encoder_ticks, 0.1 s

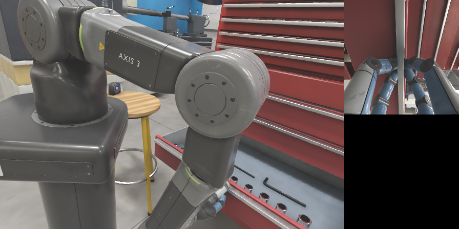R joints 124 92 1 108 -76 -94 26, 60 -391 612, 66 -75 1, -54 -46 71, 8, tips 0 -12 145, 11 2 146, 1 12 145, -9 -1 145. Camera -409 -186 1035, 92 -7 -40, -4 -100 8
3459,3092,2064,3274,1187,979,2342,8,0,-12,145,11,2,146,1,12,145,-9,-1,145

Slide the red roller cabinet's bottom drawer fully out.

3468,3090,2046,3283,1176,970,2339,0,1,2,137,-7,-11,134,-8,-5,136,9,10,134
